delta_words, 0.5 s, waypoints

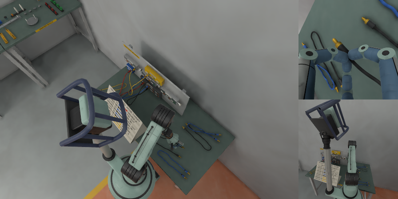R 202 1424 278, 54 79 -30, -68 62 38, 2, tips 0 -9 129, 10 3 133, -8 2 133. Base. Camera 2278, -2 90 43, 100 2 0

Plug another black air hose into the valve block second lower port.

R left 41 up 141 away 61 tipnear 2 ccw 8 tipright 4 close 2t500503499i487495491m514495490 B500500500
